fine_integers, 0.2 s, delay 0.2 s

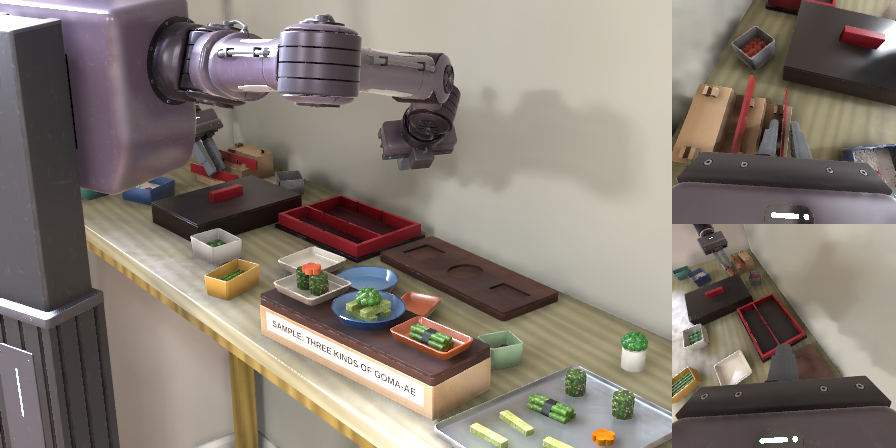R 376 -347 190, 53 55 -64, 72 -70 0, 0. L 558 213 39, -9 -61 -79, -99 15 0, 16. Base. Camera -1078 -1190 733, 77 52 -36, 55 -83 -3
37569,-34707,18972,-23798,-10122,-11108,0,55824,21297,3852,16871,-19555,5758,1629,0,0,0

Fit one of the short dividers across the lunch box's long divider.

37569,-34691,18979,-23796,-10121,-11109,20,55840,21321,3813,16905,-19528,5761,29,7,-7,-1
